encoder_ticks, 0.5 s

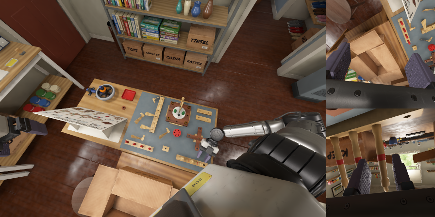R joints -31 63 -38 122 97 -48 70, 49 -213 106, -35 79 -50, -91 -41 0, 39. L joints 104 57 -91 111 101 -98 55, 475 286 502, 0 0 -100, 0 -100 0, 94. Torso joints 670. Base. Head -35 68. Camera 207 -33 834, 31 -22 -93, -57 -82 0
1690,2766,1613,3430,3149,1506,2849,39,3234,2696,1017,3308,3201,936,2669,94,670,0,0,2048,1650,2821

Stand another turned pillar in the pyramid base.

1706,2704,1574,3410,3078,1507,2883,39,3234,2695,1017,3308,3201,936,2669,94,670,0,0,2048,1650,2821
